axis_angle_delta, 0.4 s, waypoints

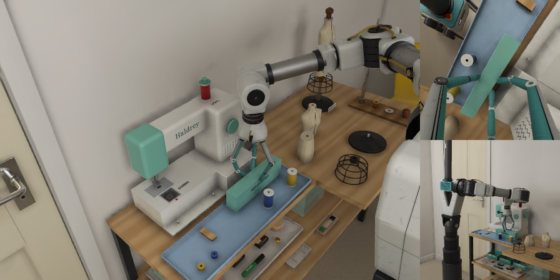R 507 -190 816, 0 0 -100, 100 -1 0, 39, tips 0 -33 199, 16 15 197, -17 15 198. Base. Camera -27 497 1592, 58 -56 -59, -72 -69 -6

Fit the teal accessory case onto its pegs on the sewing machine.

position: 0.7 4.9 2.5; rotation: -0.38 0.86 -0.33 0.1; gripper: 2.4; thumb: 0.0 1.9 -0.4; index: -1.1 -1.2 -0.4; middle: 1.1 -1.1 -0.4
base: 0.0 0.0 0.0
